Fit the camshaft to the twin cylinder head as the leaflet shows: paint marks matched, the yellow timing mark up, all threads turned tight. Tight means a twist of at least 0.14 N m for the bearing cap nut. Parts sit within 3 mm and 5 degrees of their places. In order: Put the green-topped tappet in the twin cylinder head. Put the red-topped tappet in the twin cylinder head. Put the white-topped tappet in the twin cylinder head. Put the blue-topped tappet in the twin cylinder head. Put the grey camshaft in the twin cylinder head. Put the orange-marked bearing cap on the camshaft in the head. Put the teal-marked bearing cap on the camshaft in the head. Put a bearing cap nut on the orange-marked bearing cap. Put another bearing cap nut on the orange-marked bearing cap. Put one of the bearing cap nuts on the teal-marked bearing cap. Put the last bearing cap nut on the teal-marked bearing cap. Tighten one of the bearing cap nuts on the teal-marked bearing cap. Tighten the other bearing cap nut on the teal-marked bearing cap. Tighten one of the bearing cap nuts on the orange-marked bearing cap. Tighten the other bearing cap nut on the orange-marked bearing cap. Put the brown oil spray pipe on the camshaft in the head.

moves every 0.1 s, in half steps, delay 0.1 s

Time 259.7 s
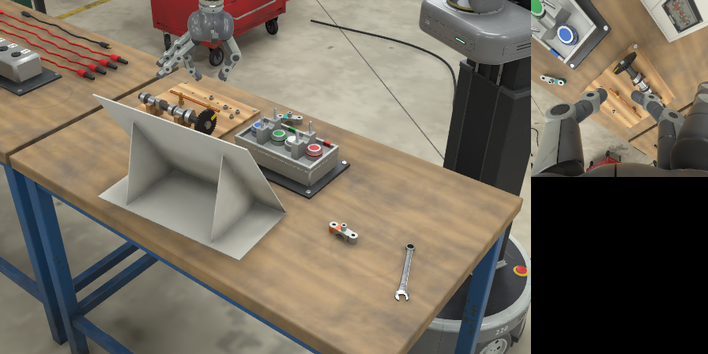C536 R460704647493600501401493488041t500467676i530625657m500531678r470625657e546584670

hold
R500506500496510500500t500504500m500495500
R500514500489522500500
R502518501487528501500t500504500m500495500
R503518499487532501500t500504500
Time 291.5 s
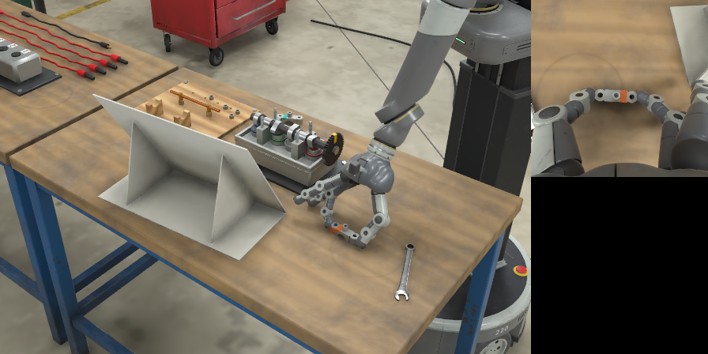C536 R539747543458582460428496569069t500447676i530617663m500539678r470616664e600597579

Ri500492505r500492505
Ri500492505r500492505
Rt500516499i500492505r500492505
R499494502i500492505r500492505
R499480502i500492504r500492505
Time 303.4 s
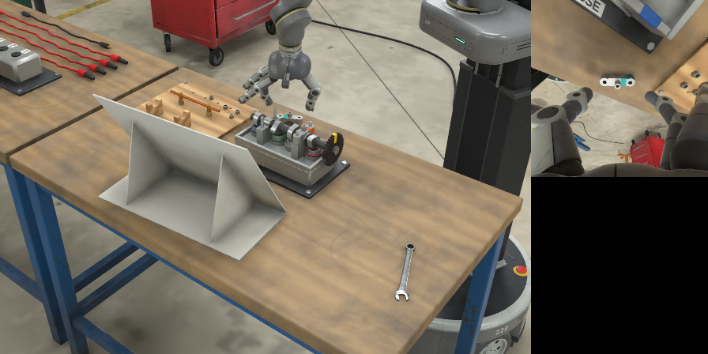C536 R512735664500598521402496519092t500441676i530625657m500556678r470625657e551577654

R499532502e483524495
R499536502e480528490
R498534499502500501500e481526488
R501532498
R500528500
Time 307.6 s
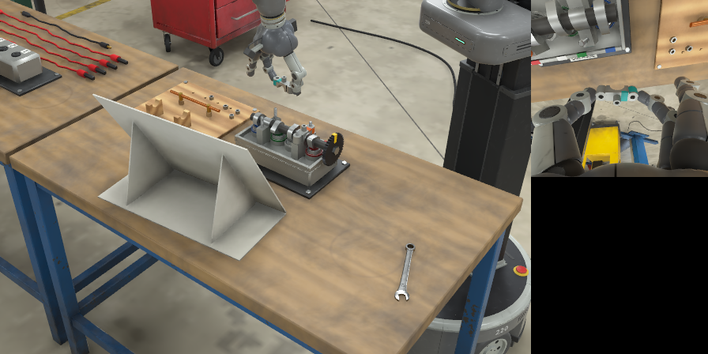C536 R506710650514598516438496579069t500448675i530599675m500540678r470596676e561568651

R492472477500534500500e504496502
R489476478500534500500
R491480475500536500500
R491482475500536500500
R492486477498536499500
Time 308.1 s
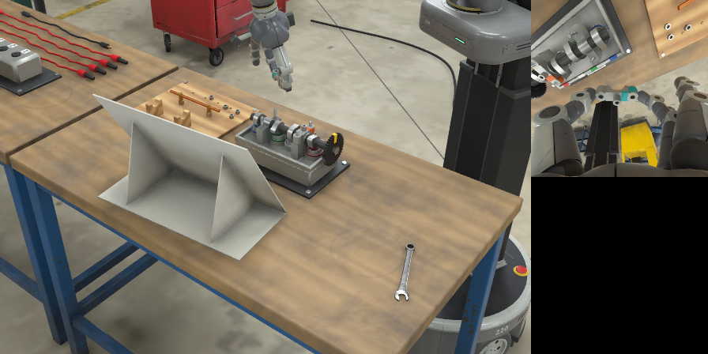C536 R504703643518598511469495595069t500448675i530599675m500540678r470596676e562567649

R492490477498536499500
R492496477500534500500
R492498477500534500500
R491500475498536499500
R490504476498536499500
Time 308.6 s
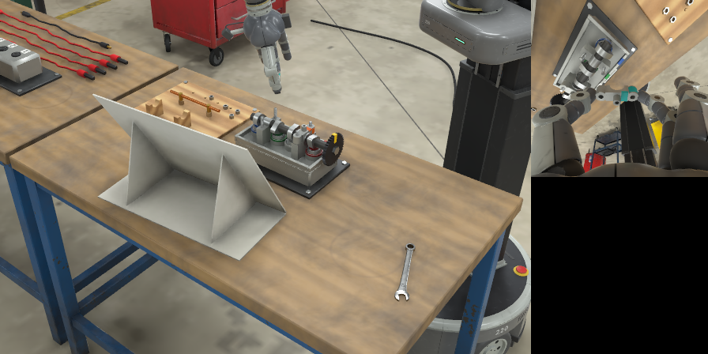C536 R502700636521598504504496600069t500448675i530599675m500540678r470596676e561568647

R492508477500534500500
R495512476500534500500
R493514475500536500500
R492516477499536502500
R492522477499536502500
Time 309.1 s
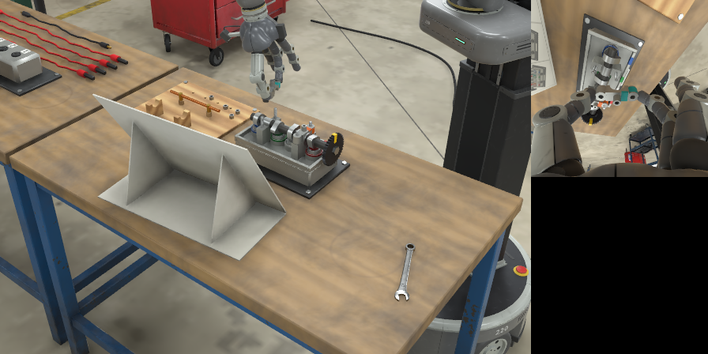C536 R500703629522597496538495592069t500448675i530599675m500540678r470596676e559571643

R494526478500532500500
R494526484500522500500
R495526491499514502500
R499518497499508502500
R501508498e495502507
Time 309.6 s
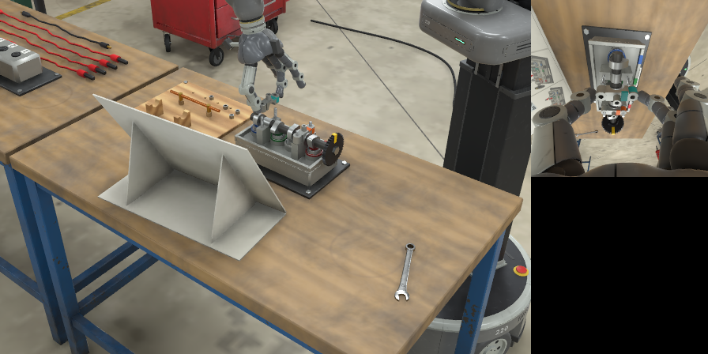C536 R498710624519598490561496579069t500448675i530599675m500540678r470596676e556575640

hold
hold
hold
R501500498500502500500
hold
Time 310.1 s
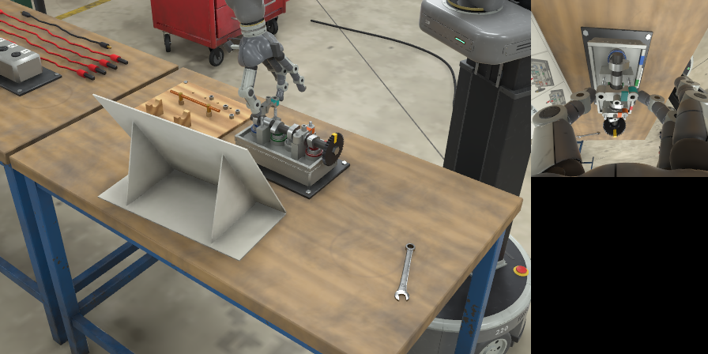C536 R498711624519598490562496578069t500448675i530599675m500540678r470596676e555575641

hold
R501500498500502500500
R501504498
R500510500
R500514500
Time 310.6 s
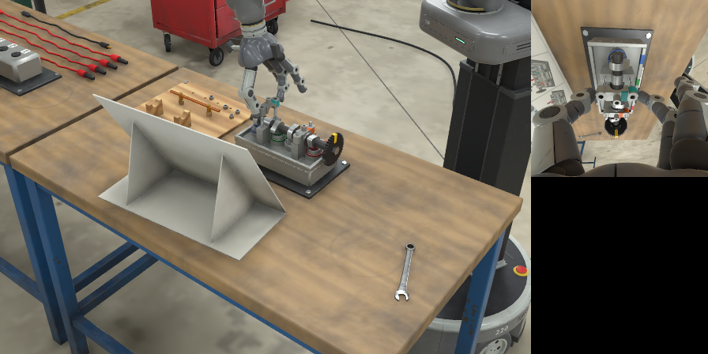C536 R498712624519598490563496577069t500448675i530599675m500540678r470596676e555576641

R502514501
R502516501
R500524500
R498528499
R500530500
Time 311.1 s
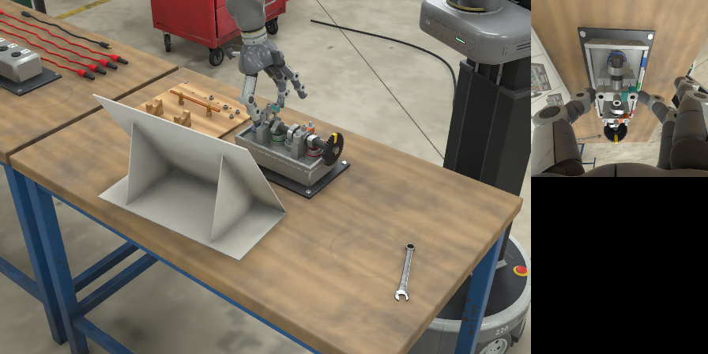C536 R498717624519598490563496577069t500448675i530599675m500540678r470596676e553578640

R502524501t500508499i500499500m500489498
Rt500499500i500501500m500499500
R500502500t500498500i500501500m500501500
Rt500497500m500502500
Rt500497500i500499500m500503500
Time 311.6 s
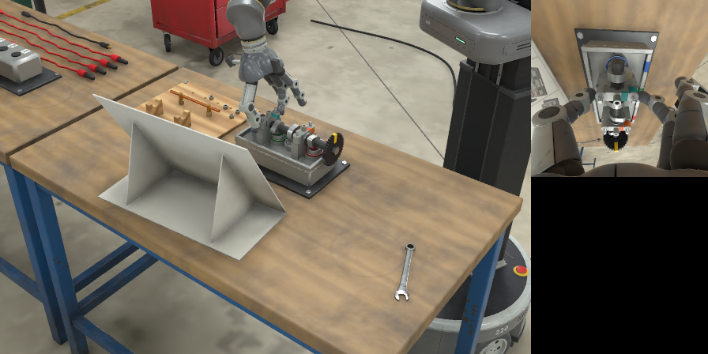C536 R498722624519598490563496577072t500447675i530600675m500542678r470596676e551581640

Rt500492500i500507496m500512500r500508496
Rt500494500i500513492m500512500r500516491
Rt500498500i500515490m500509500r500517490
Rt500502500i500513491m500503500r500516489
Ri500513490r500512491
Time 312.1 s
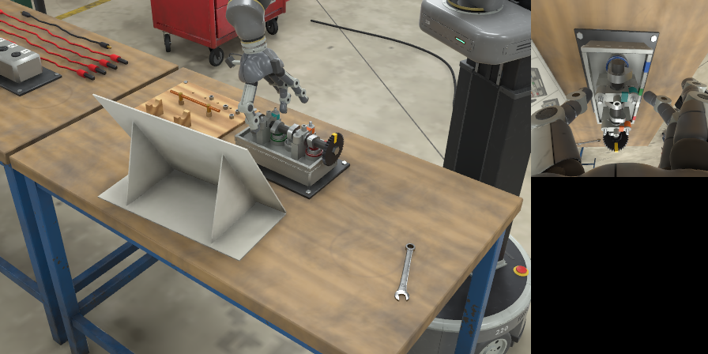C536 R498722624519598490563496577090t500441675i530610668m500554678r470609668e551581640

Ri500510492r500509493
Rr500506495
Ri500503497r500504497
Ri500502498r500503498
hold
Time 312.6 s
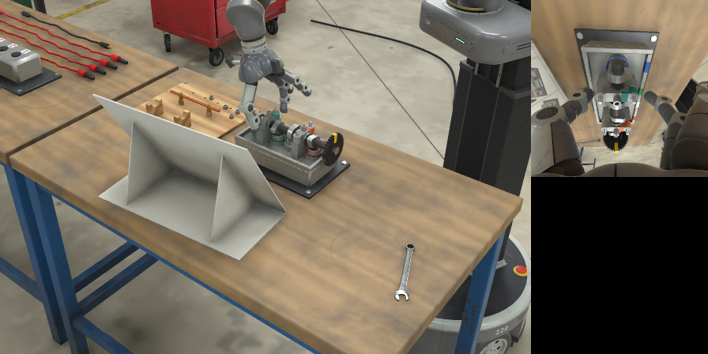C536 R498722624519598490563496577089t500443675i530623658m500554678r470623658e551581640

Rt500499501m500502500
Rt500492503m500511502
Rt500477503m500520502
Rt500471501m500530500
Rt500473498m500521499
Rt500485498m500516498
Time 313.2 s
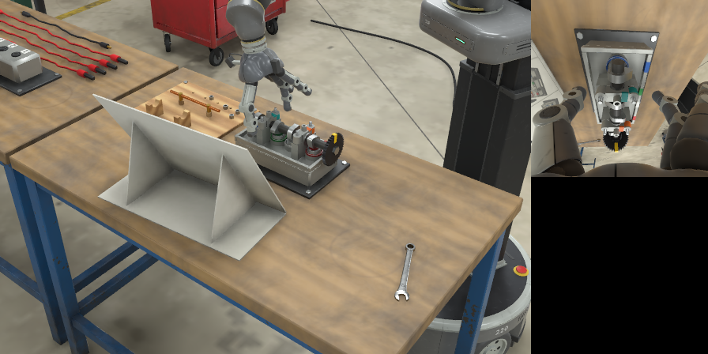C536 R498722624519598490563496577128t500424679i530624657m500575680r470625657e551581640

Rt500493498
Rt500497499
hold
R498490506t500507499m500491500
R492472514499498502500t500511500m500488500
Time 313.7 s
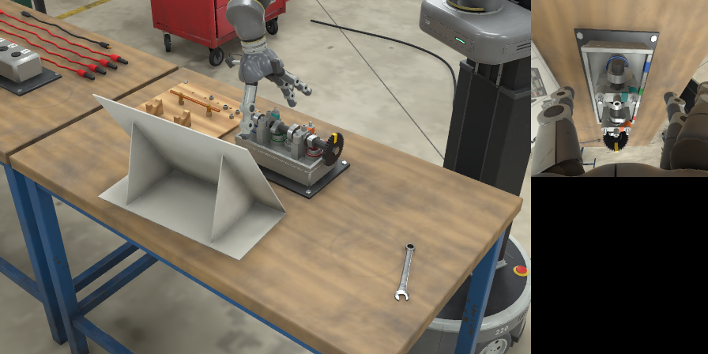C536 R498722624519598490563496577152t500408676i530624657m500591678r470624657e551581640

R483466532501496503500t500510499m500490499
R469476554503494503500t500509499m500490499
R460488566502492505500t500508499m500489499
R458496569502490505500t500507500m500488500
R458500569502490505500t500506500m500488500
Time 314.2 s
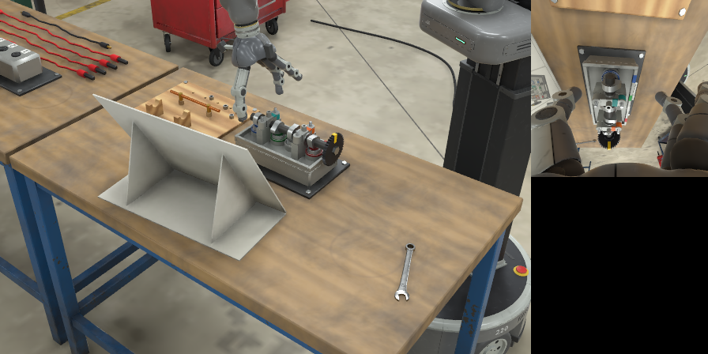C536 R492716635516598492560497580126t500423676i530624657m500573678r470624657e551579644

R458504569502492505500t500507500m500487500e482516534
R458510569504492506500t500507500m500488500e481518535
R459514567504490506500t500508499m500488500
R459516567501492507500t500509500m500488498
R461520568501492507500t500509500m500488494
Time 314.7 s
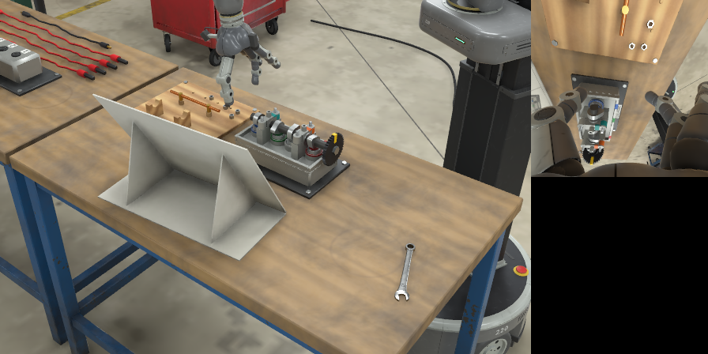C536 R480717654512599495552498585099t500432676i530624657m500554678r470624657e546584653

R462522566503492508500t500510500m500488488
R461524564504492506500t500510500m500487485
R461528564502492505500t500510500m500489489
R462532565501492507500t500509498m500490494
R463534563501492507500t500511491m500491498
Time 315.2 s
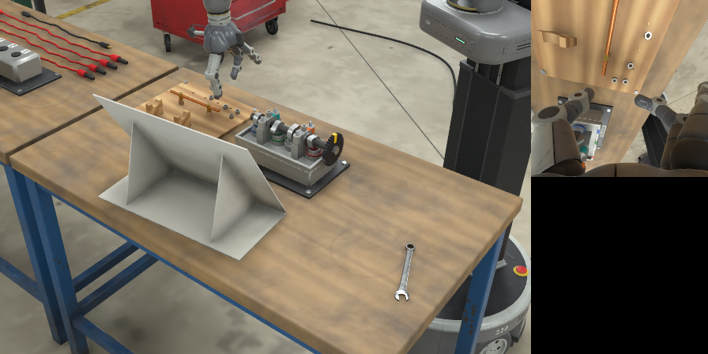C536 R468724673507600498545498589064t500446676i530624657m500533662r470624657e540594662

R464534561501492507500t500512487m500494499
R465538559501492507500t500512484m500494499
R465540559501492507500t500512489m500496500
R471538549502494505500t500509494
R483534530t500507498
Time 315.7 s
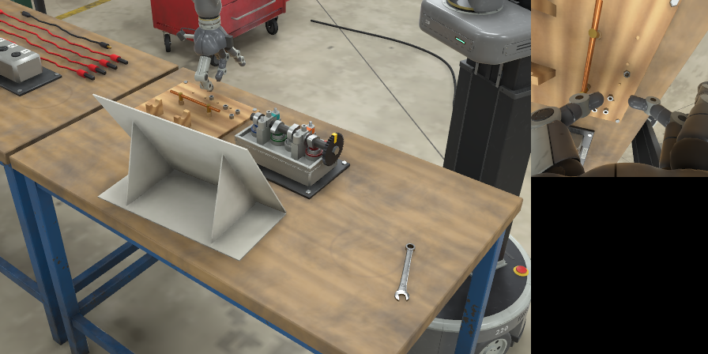C536 R458735690502600499537500593036t500464659i530624657m500523660r470624657e534607672

R493524512500500504500t500505500
R497512503t500505501
R499504502t500503500m500498499
Rt500504499i500496504m500494497r500496503
Rt500501500i500501500m500499500r500500499
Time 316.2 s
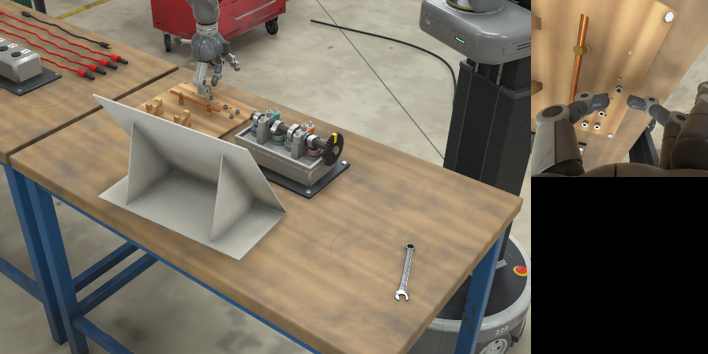C536 R455740694500600500536500593026t500473658i530624657m500522660r470624657e533613674

R500500500t500502499i500497502m500497499r500498502
Rt500501501i500501499m500503502r500503498
Ri500503497m500503501
Ri500505496
R500508500500498500500t500501500i500505496
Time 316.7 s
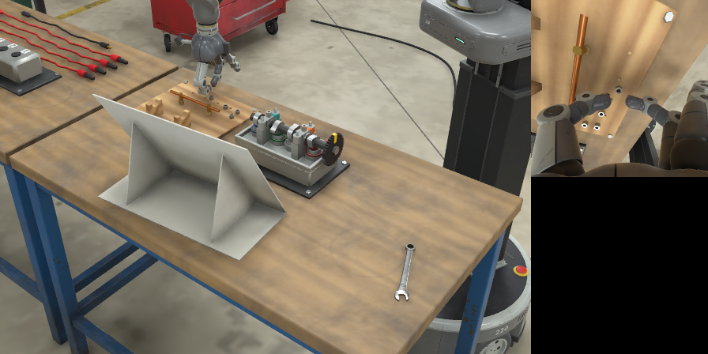C536 R455740694500600500536500593022t500475658i530621660m500520660r470625657e533613675

R500522500500494500500i500502498
R500528500501494498500
R499526502502496501500i500501499
R500522500
R503522499
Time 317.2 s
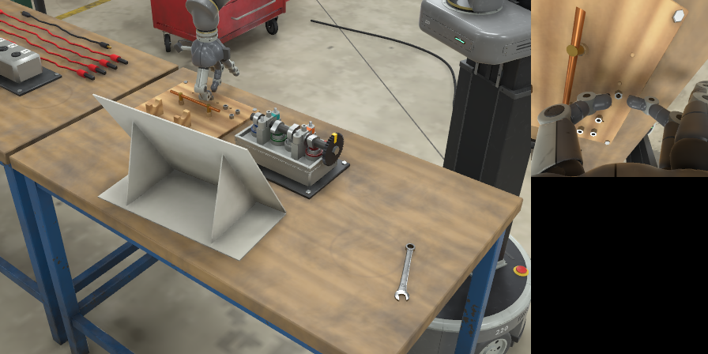C536 R455746695500600500533500594023t500476658i530622659m500522660r470625657e532617675

R500516500500500500500
hold
R500502500
Rt500504500m500496500
Rt500505500m500495500
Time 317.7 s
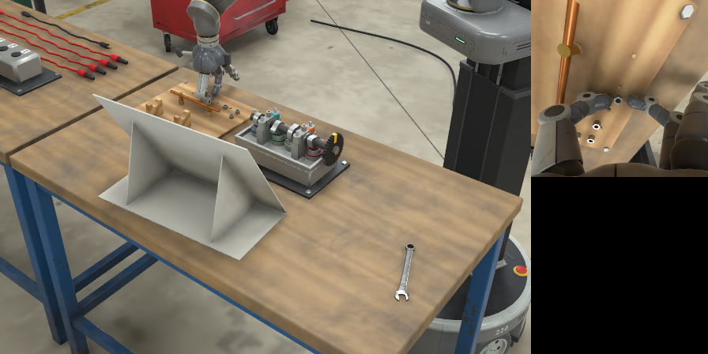C536 R455749694500600500533500594023t500476658i530623658m500522660r470625657e531620675

hold
Rt500503500m500495500
Rt500503500m500496500
Rm500496500
Rt500499500m500500501
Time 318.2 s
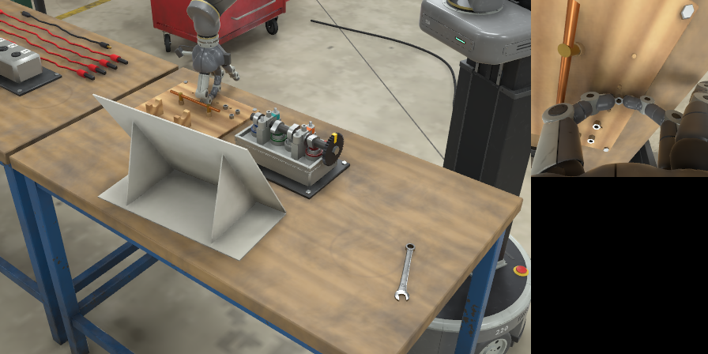C536 R455749694500600500533500594010t500481658i530623658m500515660r470625657e531620675

Rt500500499i500500499m500498499r500499501
Rt500502498i500497502m500495497r500496504
R500502500t500503498i500493506m500493496r500491507
Ri500493505m500494497r500491507
Rt500504499i500494504m500494498r500492506
Ri500495504r500492506
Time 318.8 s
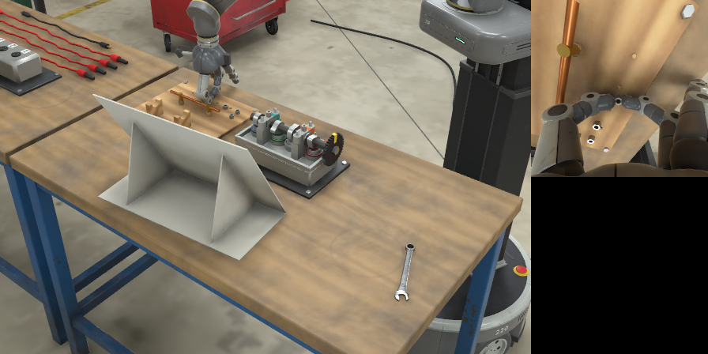C536 R455749694500600500533500594009t500481656i530615666m500513659r470617663e531620675

Ri500492505r500492505
Rt500504499i500492505r500492505
R500498500i500495503m500493498r500492505
R500486500i500495502m500493497r500492505e504488506
R503468497500498500500
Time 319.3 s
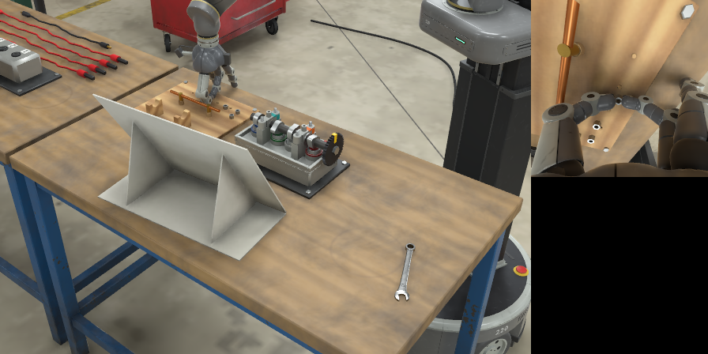C536 R455749694500600500533500594008t500482657i530605672m500513659r470605671e531620675

R514446482500496500500t500505498i500496502r500496502
R528430464500492500500i500494503
R542432446500488500500
R554440433501484498500r500498501
R560446428499482497500
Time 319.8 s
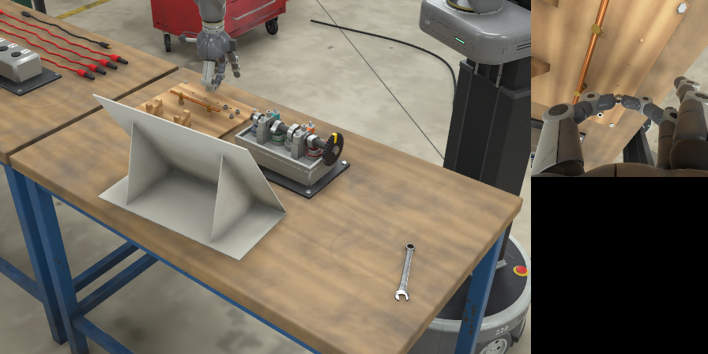C536 R461735687499600500527500596008t500482657i530597676m500513660r470599675e536602671

R561450426499482497500
R562456424501482498500
R563458420501482498500e542438467
R563462420499482497500
R564464423499480497500
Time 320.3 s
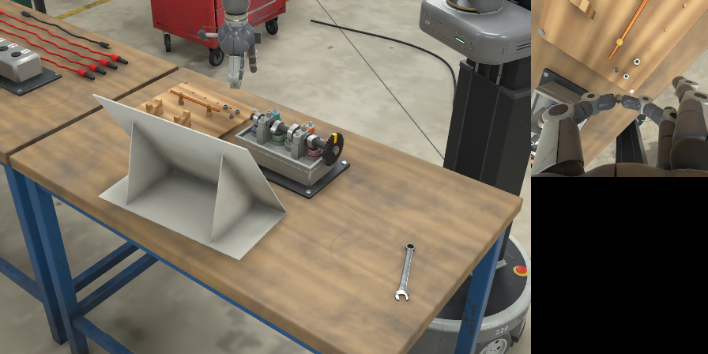C536 R478721666499600501510499600008t500482657i530596676m500513660r470597676e548581661

R565470421501480498500
R564472418501482498500
R567476417499482497500
R566480419499480497500
R566484419501480498500
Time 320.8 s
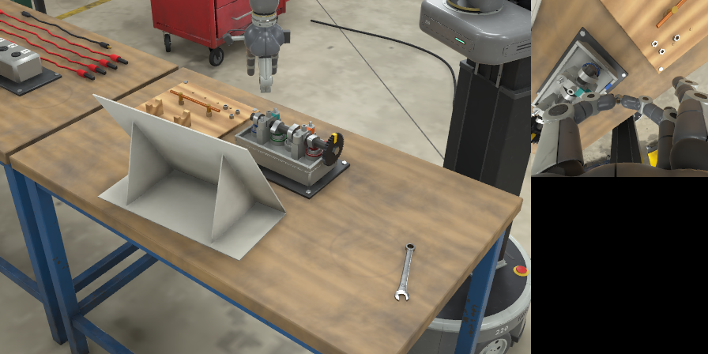C536 R497713644499600500491500600008t500482657i530596676m500513660r470597676e561568651

R568488415501480498500e536476471
R568492415501480498500
R565498421498482499500
R561510426498482499500
R552522437501484498500
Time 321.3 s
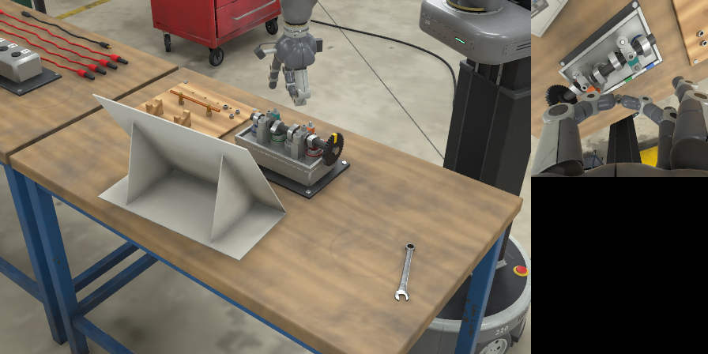C536 R515710621499600500472499596008t500482657i530596676m500513660r470597676e571561642

R531530461
R512530486498498499500
R501520498
R499510502
hold
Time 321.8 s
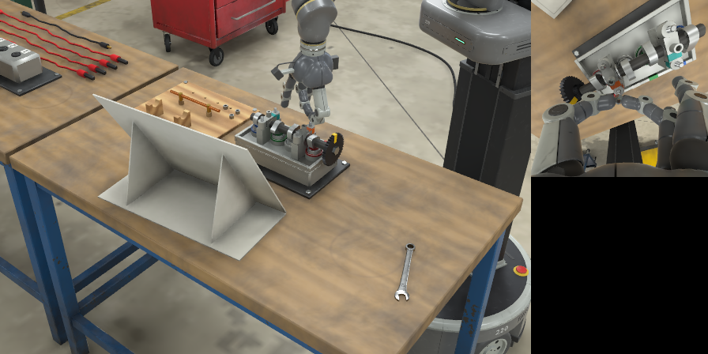C536 R523717611500600500465500594008t500482657i530596676m500513660r470597676e570564636

hold
R500500500
hold
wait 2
R500504500
R502508501
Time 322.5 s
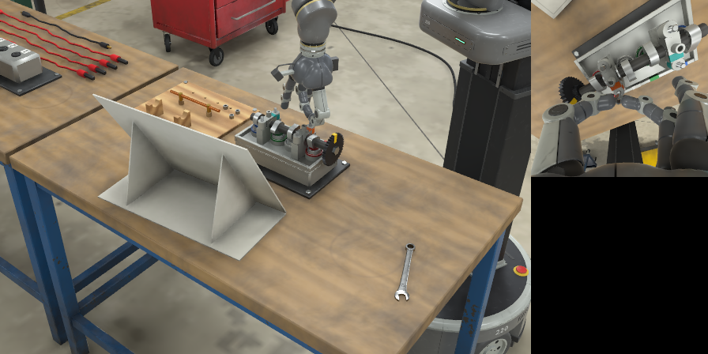C536 R523717611500600500465500594008t500482657i530596676m500513660r470597676e570564636

R502510501
R500510500
R500512500
R500512500t500504498i500499500m500495498
Rt500501499m500498499
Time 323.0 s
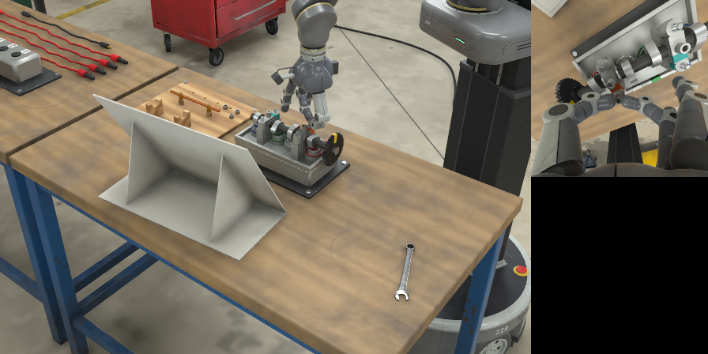C536 R523720611500600500465500594008t500482657i530596676m500513660r470597676e568566635

Rt500499501i500501500m500500499
Rt500497501i500501500m500501500
Rt500496500m500503499
Rt500495500m500504500
Rt500495500i500514492m500506500r500513492
Rt500498500i500520488r500517490
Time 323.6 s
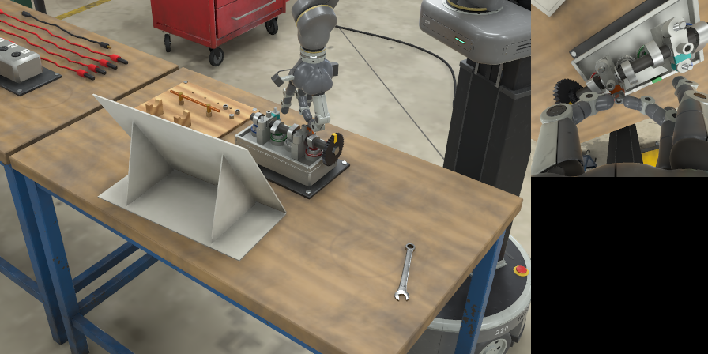C536 R523721611500600500465500594015t500479657i530596676m500517660r470597676e568566635

Ri500522486r500516490
Ri500516489m500501500r500515489
Ri500510492r500511491
Rr500508493
Ri500503497r500505496
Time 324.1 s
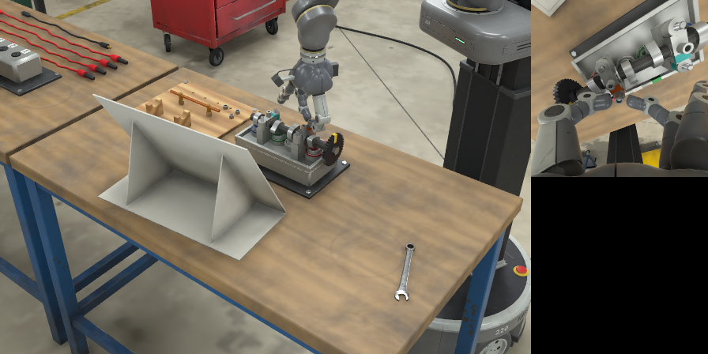C536 R523721611500600500465500594021t500476657i530622660m500521660r470620661e568566635

hold
Ri500504497
R499498502i500504496
R492480508i500502498
R484464517500498500500t500499500i500501499m500501500
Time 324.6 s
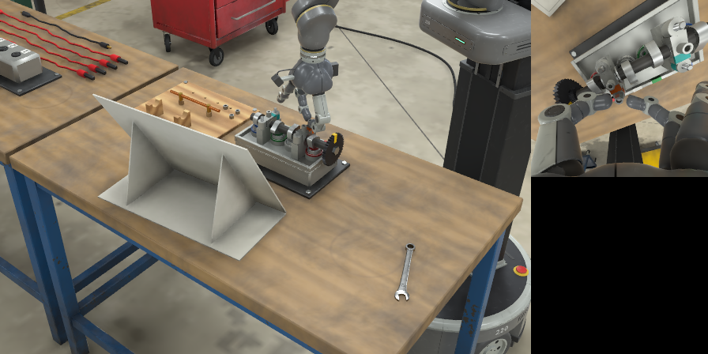C536 R523721611500600500465500594021t500476657i530624658m500521660r470625657e568566635

R464464539500496500500
R445470559500494500500
R435480568501494498500e480504548
R433486572501494498500e474510548
R433492572500494500500e472514542
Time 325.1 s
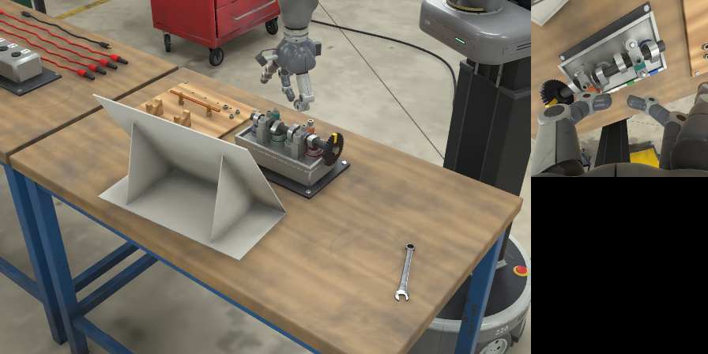C536 R512712623500600500461500592023t500476657i530625657m500522660r470625657e567564645

R433496572500494500500e471518540
R433504572500494500500e467524538
R433512572502494501500e463530537
R434522570502496501500e459536535
R435530568499496502500
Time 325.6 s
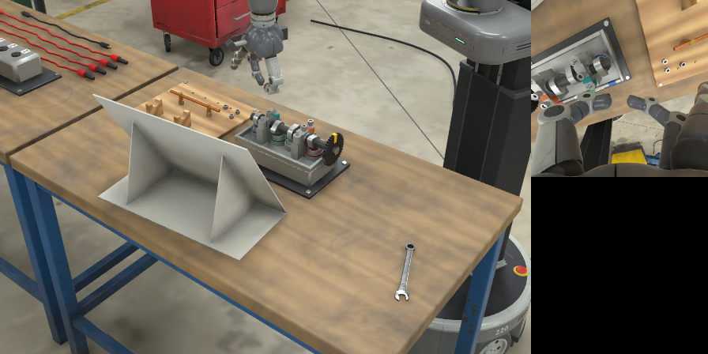C536 R493712644501600501456500590023t500476657i530625657m500522660r470625657e558570656

R438540567499494502500
R441548564501494503500
R448558557501496503500
R454566548499496502500
R467568534
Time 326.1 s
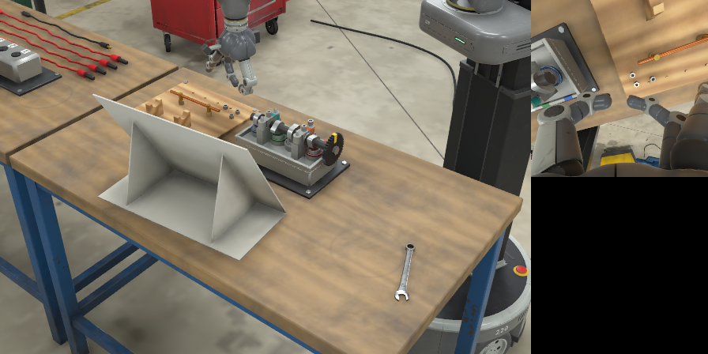C536 R476724662501600500451500587023t500476657i530625657m500522660r470625657e545585666

R481562520
R492546508501500503500
R499530502
R501516498
R501508498
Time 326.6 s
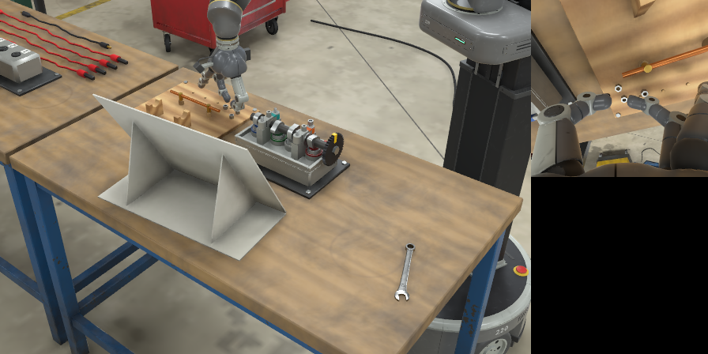C536 R471738667501600500450500587023t500476657i530625657m500522660r470625657e538598669

hold
R500500500
R500500500
hold
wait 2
R500514500500502500500
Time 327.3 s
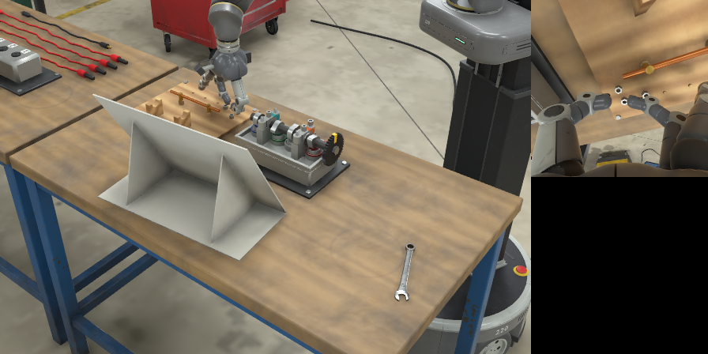C536 R471740667500600500450500587023t500476657i530625657m500522660r470625657e538598669

R500528500500504500500
R498530499
R500526500
R501522498
R501520498
